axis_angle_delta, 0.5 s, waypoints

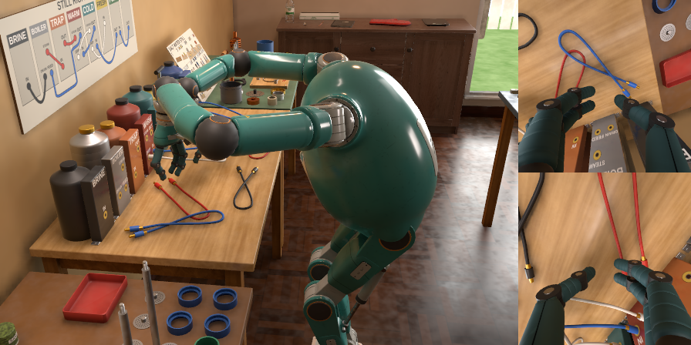R 514 17 98, 4 1 -100, 85 53 4, 26, tips 0 -22 146, 12 21 147, -12 21 147. L 496 248 171, 7 2 -100, 41 91 5, 27, tips 0 23 145, 12 -21 147, -12 -21 146. Base. Camera 18 1474 821, 16 -88 -45, -98 -17 -2

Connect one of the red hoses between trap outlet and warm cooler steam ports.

right position: 6.8 -1.8 -1.2; rotation: -0.05 -0.13 0.99 11.8; gripper: 2.6; thumb: 0.0 0.0 0.0; index: 0.0 0.0 0.0; middle: 0.0 0.0 0.0
left position: 0.0 0.0 0.0; gripper: 2.6; thumb: 0.0 0.0 0.0; index: 0.0 0.0 0.0; middle: 0.0 0.0 0.0
base: 0.0 0.0 0.0
